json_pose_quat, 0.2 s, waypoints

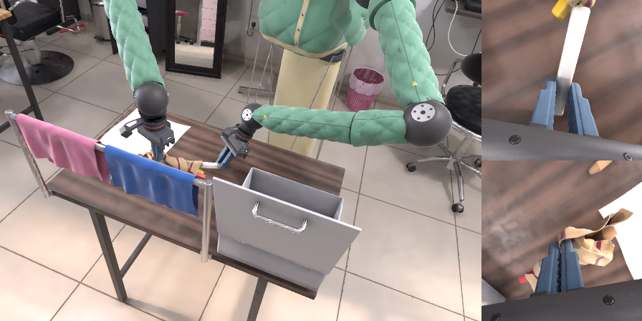R 822 -19 908, -2 0 -100, -6 -100 0, 2. L 624 74 792, 48 -22 -85, -41 -91 0, 15. Camera 1330 587 1653, -62 -38 -69, -60 80 10
{"right": {"position": [0.822, -0.019, 0.908], "rotation": [0.002, -0.999, 0.032, 0.009], "gripper": 0.002}, "left": {"position": [0.624, 0.074, 0.792], "rotation": [0.059, 0.940, -0.204, 0.267], "gripper": 0.015}}

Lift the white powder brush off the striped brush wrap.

{"right": {"position": [0.831, -0.023, 0.915], "rotation": [-0.001, -0.999, 0.032, -0.001], "gripper": 0.004}, "left": {"position": [0.618, 0.076, 0.788], "rotation": [0.056, 0.943, -0.207, 0.253], "gripper": 0.008}}
